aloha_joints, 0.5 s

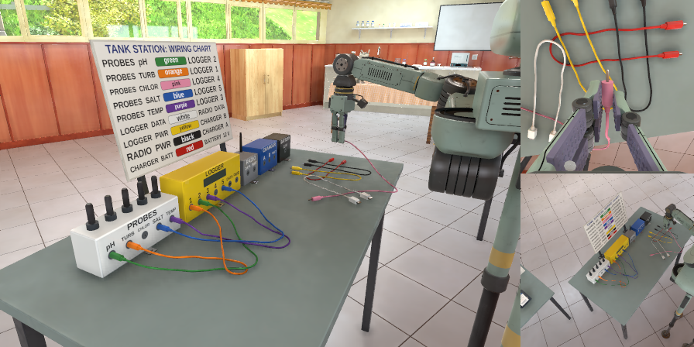R joints 92 104 -81 79 103 -100 1, 588 -448 138, 1 1 -100, -21 -98 -1, 12. Torso joints 618. Base. Camera 275 750 436, 44 -83 -34, -89 -47 0
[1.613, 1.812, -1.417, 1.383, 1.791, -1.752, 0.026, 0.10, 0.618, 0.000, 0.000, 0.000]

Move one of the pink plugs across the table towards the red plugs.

[1.672, 1.756, -1.518, 1.153, 1.715, -1.673, 0.402, 0.00, 0.619, 0.000, 0.000, 0.000]
